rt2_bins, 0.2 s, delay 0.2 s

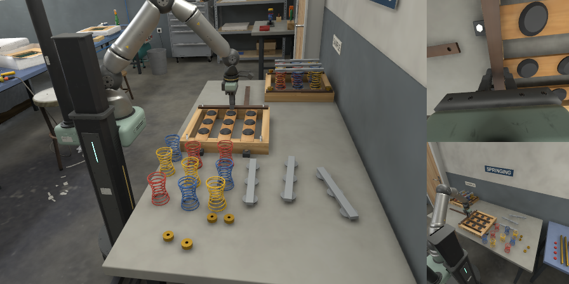R 231 -488 63, 0 0 -100, -100 0 0, 25. Base. Camera -1129 -676 628, 86 18 -48, 18 -98 -6

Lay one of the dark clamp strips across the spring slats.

0 128 128 128 128 128 128 162 128 128 128
